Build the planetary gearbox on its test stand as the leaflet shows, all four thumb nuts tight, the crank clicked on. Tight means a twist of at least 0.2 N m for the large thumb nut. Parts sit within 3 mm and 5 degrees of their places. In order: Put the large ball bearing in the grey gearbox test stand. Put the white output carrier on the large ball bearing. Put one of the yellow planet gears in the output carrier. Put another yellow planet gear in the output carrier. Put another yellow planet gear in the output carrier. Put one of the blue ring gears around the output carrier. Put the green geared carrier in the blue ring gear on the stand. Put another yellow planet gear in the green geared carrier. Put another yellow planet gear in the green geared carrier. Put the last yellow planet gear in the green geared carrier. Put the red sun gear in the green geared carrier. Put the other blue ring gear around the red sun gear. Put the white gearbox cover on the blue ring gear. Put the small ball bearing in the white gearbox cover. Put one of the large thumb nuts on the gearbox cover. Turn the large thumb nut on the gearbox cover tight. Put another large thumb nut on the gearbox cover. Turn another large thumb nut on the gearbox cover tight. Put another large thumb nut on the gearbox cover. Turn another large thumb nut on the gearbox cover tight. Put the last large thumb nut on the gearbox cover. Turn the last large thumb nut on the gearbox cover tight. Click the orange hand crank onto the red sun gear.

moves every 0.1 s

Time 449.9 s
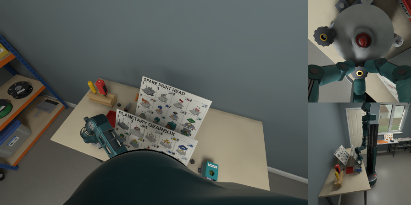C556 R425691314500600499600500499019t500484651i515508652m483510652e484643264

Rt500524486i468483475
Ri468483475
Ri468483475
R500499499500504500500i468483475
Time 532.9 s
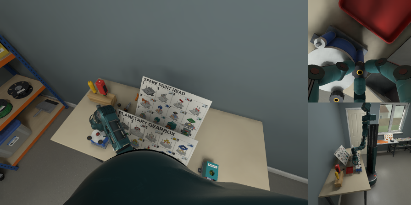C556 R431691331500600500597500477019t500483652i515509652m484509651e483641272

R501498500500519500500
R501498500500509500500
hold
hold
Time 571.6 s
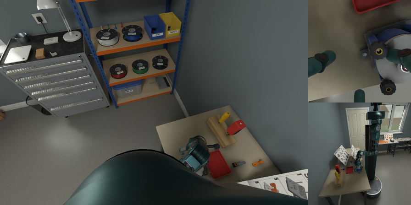C556 R553691299500600500451500413082t500452652i545526653m459524653e495647241

R501500495
R513501491i499500500
R520500495
R520500501
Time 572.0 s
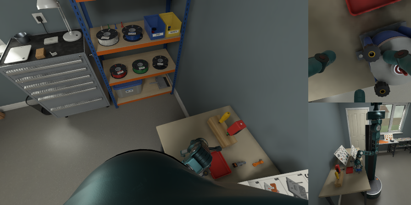C556 R555691297500600500450500413079t500452652i541524653m459524653e496647241

R513499503
hold
hold
hold
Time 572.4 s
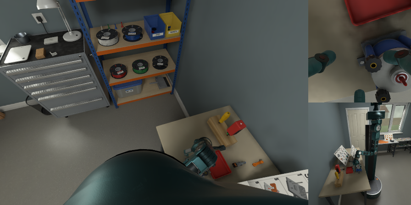C556 R559691297500600500450500413079t500452652i542524653m459524653e498647243

R502500496t500503500i497499500m502499500
R505501492t500508500i493496500m507496500
R506501490t500512500i489494500m510494500
R505500491t500512500i489494500m510494500
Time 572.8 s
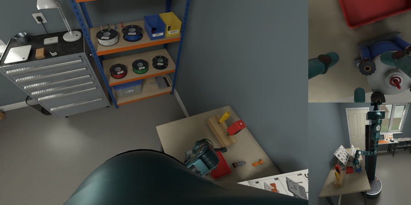C556 R560691295500600500450500413066t500459652i536521653m464521653e498647243

R503500493t500512500i489494500m511494500
R502500496t500512500i489494500m511494500
R502500497t500502499i497498499m503498499
R501500498500497500500t500506498i491495497m509495497
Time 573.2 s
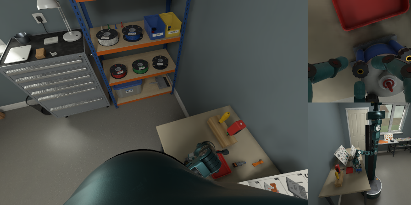C556 R561691293500600500450500413040t500472652i524514653m475514653e498647243

R500500499500481500500t500503500i497498500m503498500
R500500500500464500500t500504500i495497499m505497499
R501500500500456500500t500507498i491495497m509495497
R501500500500454500500t500499500i500500501m500500501
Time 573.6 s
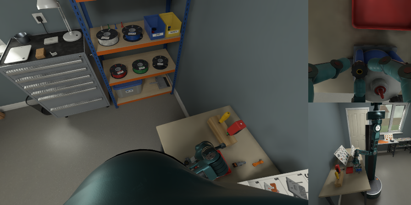C556 R561691292500600500482500402031t500475652i520512652m480512651e502647246

R501500501500453501500t500503499i496497499m504498499
R501500501500456501500t500497502i504503502m495503502
R501499500500473500500
R500499500500490500500i505503501
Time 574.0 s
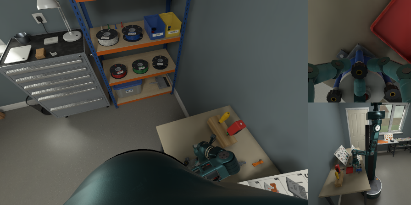C556 R561691292500600500546500411030t500476652i520511652m480511652e510646250

R499500500i502501500m498501501
hold
hold
R500500500500502500500t500503500i498499500m502499500
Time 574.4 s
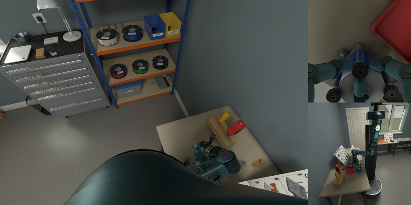C556 R561691293500600500547500412033t500475652i522513652m479512652e511646250

R500500500500504500500t500505500i496498500m504498500
R500500500500505500500t500505500
R500500500500509500500t500505500i496498500m504498500
R500500500500525500500t500505500i496498500m504498500
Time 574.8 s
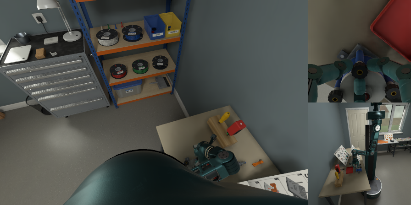C556 R561691293500600500542500409025t500480653i519511652m482511652e510646249

R500500499500542500500t500500499i496498500m501500500
R500500499500551500500t500503499i498499499m503498499
R499500500500552500500t500508496i492495495m509495495
R499500500500552499500t500514494i487492492m514492492
